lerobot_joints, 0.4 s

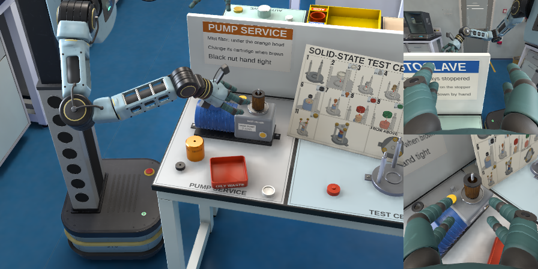R joints -5 51 2 115 -114 52 -107, 525 -288 977, 66 41 -63, 52 -85 0, 57, tips 19 -37 131, 19 37 131, -19 37 131, -19 -37 131. L joints 24 27 -9 92 116 -95 20, 441 110 1094, -22 -97 -11, -98 22 -1, 112, tips 19 66 131, 19 -66 131, -19 -66 131, -19 66 131. Torso joints 758. Base. Camera 503 -1634 2050, -5 74 -67, 100 3 -5
{"right_j1.pos": -5.3, "right_j2.pos": 50.5, "right_j3.pos": 2.1, "right_j4.pos": 114.5, "right_j5.pos": -114.4, "right_j6.pos": 52.1, "right_j7.pos": -107.3, "right_grip.pos": 51, "right_thumb_x.pos": 18.7, "right_thumb_y.pos": -36.8, "right_thumb_z.pos": 131.3, "right_index_x.pos": 18.6, "right_index_y.pos": 36.7, "right_index_z.pos": 130.8, "right_middle_x.pos": -18.6, "right_middle_y.pos": 36.8, "right_middle_z.pos": 131.0, "right_ring_x.pos": -18.6, "right_ring_y.pos": -37.0, "right_ring_z.pos": 130.8, "left_j1.pos": 23.8, "left_j2.pos": 27.4, "left_j3.pos": -9.2, "left_j4.pos": 91.6, "left_j5.pos": 116.1, "left_j6.pos": -95.0, "left_j7.pos": 19.9, "left_grip.pos": 100, "left_thumb_x.pos": 18.6, "left_thumb_y.pos": 66.1, "left_thumb_z.pos": 131.0, "left_index_x.pos": 18.6, "left_index_y.pos": -66.1, "left_index_z.pos": 131.0, "left_middle_x.pos": -18.6, "left_middle_y.pos": -66.1, "left_middle_z.pos": 131.0, "left_ring_x.pos": -18.6, "left_ring_y.pos": 66.1, "left_ring_z.pos": 131.0, "t1.pos": 758.3, "forward.pos": 0.0, "left.pos": 0.0, "turn_left.pos": 0.0}

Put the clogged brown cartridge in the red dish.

{"right_j1.pos": 7.1, "right_j2.pos": 49.3, "right_j3.pos": -5.9, "right_j4.pos": 108.5, "right_j5.pos": -113.7, "right_j6.pos": 55.2, "right_j7.pos": -108.1, "right_grip.pos": 52, "right_thumb_x.pos": 18.7, "right_thumb_y.pos": -37.0, "right_thumb_z.pos": 131.3, "right_index_x.pos": 18.6, "right_index_y.pos": 37.0, "right_index_z.pos": 130.8, "right_middle_x.pos": -18.6, "right_middle_y.pos": 37.1, "right_middle_z.pos": 131.0, "right_ring_x.pos": -18.6, "right_ring_y.pos": -37.4, "right_ring_z.pos": 130.8, "left_j1.pos": 23.7, "left_j2.pos": 27.4, "left_j3.pos": -9.1, "left_j4.pos": 91.7, "left_j5.pos": 116.2, "left_j6.pos": -95.1, "left_j7.pos": 19.8, "left_grip.pos": 100, "left_thumb_x.pos": 18.6, "left_thumb_y.pos": 66.1, "left_thumb_z.pos": 131.0, "left_index_x.pos": 18.6, "left_index_y.pos": -66.2, "left_index_z.pos": 131.0, "left_middle_x.pos": -18.6, "left_middle_y.pos": -66.2, "left_middle_z.pos": 131.0, "left_ring_x.pos": -18.6, "left_ring_y.pos": 66.2, "left_ring_z.pos": 131.0, "t1.pos": 758.6, "forward.pos": 0.0, "left.pos": 0.0, "turn_left.pos": 0.0}
